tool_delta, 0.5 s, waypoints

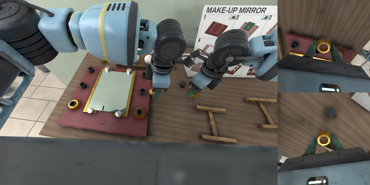R 235 380 239, 0 100 0, 79 0 61, 47. L 68 353 232, 0 100 1, -7 1 -100, 47. Base. Camera 1239, 0 85 53, 100 0 0

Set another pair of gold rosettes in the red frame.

R502500500500500500490 L499499500500500500490 B564529558
